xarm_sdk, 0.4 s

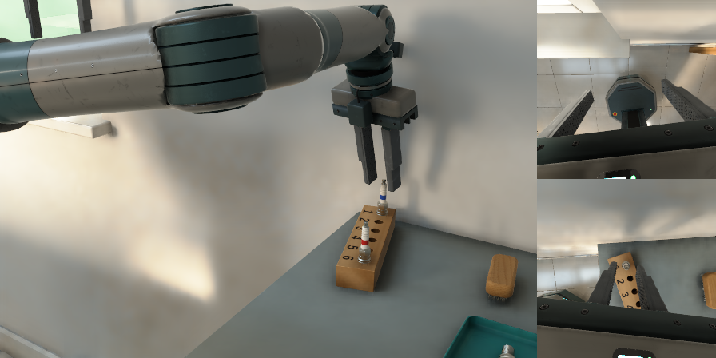R 453 -748 952, 24 -9 -97, -34 -94 0, 36. L 522 -21 1145, 0 0 -100, 0 -100 0, 128. Camera -475 -981 1328, 84 40 -37, 42 -91 -2
right.set_servo_cartesian([452.9, -748.0, 951.8, -179.8, -14.9, -20.1])
right.set_gripper_position(241)
left.set_servo_cartesian([522.2, -21.3, 1144.8, -179.9, 0.1, 0.0])
left.set_gripper_position(850)

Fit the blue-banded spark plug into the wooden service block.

right.set_servo_cartesian([459.0, -749.8, 923.5, -179.9, -15.0, -20.1])
left.set_servo_cartesian([522.2, -21.4, 1144.8, -180.0, 0.1, 0.0])
